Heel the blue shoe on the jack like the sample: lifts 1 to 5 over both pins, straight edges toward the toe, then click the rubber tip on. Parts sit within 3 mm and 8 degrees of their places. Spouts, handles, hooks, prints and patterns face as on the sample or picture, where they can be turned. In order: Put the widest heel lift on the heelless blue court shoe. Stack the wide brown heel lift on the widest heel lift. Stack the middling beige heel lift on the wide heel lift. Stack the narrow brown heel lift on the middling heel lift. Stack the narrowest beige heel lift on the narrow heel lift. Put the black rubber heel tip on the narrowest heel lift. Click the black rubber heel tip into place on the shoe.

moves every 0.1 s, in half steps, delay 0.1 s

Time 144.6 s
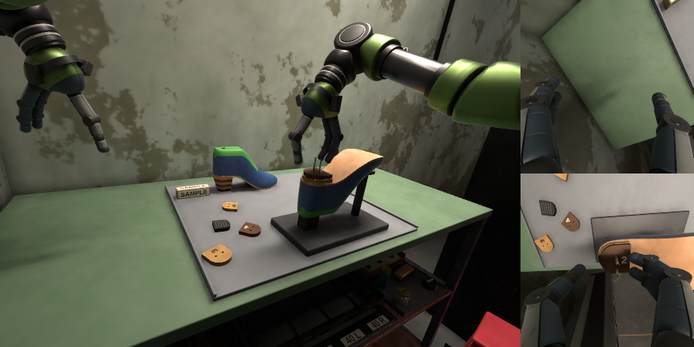C519 R534530379500600501585499552062t500460645i512539647m488539646e597493318 L413527366485597520598518487126t500575645i512426647m488426647e464467296

R399478437512494521500
R416502441525488541500
R442516453535484558500
R464518463541480569500
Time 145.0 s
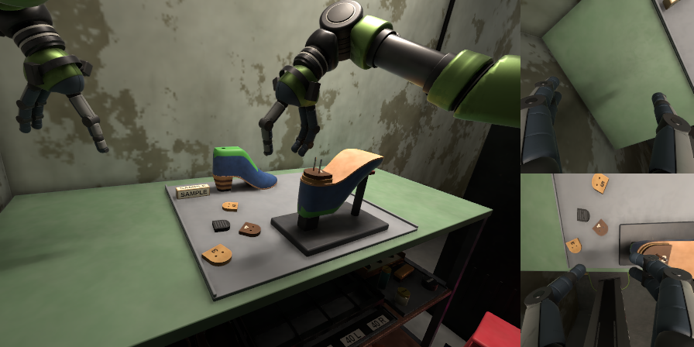C519 R519526371491599507583504555062t500460645i512539647m488539646e598493317 L412528367485597520598518487126t500575645i512426647m488426647e464467296

R477518474545478568500
R483520480546476566500
R483524482548472557500
R478528483552466548500
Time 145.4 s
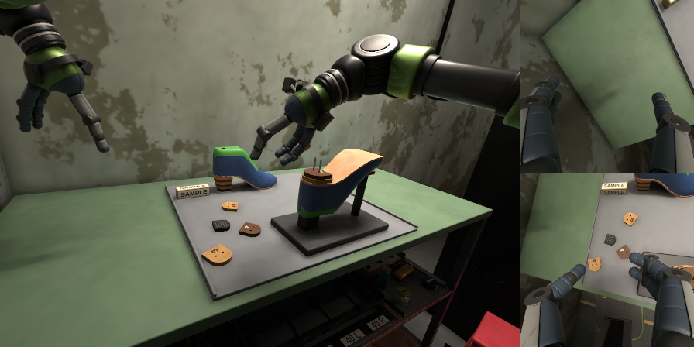C519 R512529366452584527570518569062t500460645i512539647m488539646e613490303 L413527366485597521598518487126t500575645i512426647m488426647e464467296

R468536477556456532500
R460544472559448514500
R454550469562442495500
R452554470561440482500
